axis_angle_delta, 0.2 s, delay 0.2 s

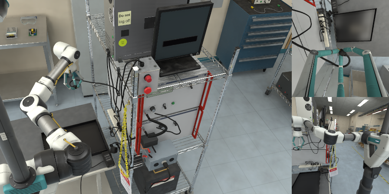R 698 -323 455, 6 -16 -98, 56 82 -10, 16, tips 0 -11 197, 15 9 199, -12 9 199. Base. Camera -675 -146 1608, 67 -32 -67, -38 -92 6

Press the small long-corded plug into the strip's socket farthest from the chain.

position: 1.1 2.5 -2.9; rotation: -0.18 -0.06 -0.98 16.3; gripper: 0.1; thumb: 0.1 0.8 -0.3; index: -3.0 -1.2 -1.2; middle: 2.7 -0.6 -1.1
base: 0.0 0.0 0.0
